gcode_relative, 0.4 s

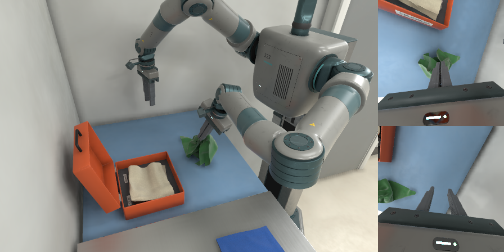R 513 -378 168, 0 0 -100, 5 -100 0, 44. L 423 -54 138, 8 -43 -90, 17 -88 44, 3. Base. Camera 883 617 749, -42 -71 -57, -87 50 2

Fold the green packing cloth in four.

T2 G91 G1 X-13.0 Y30.1 Z-37.7 A9.5 B1.7 C3.2 S0.9
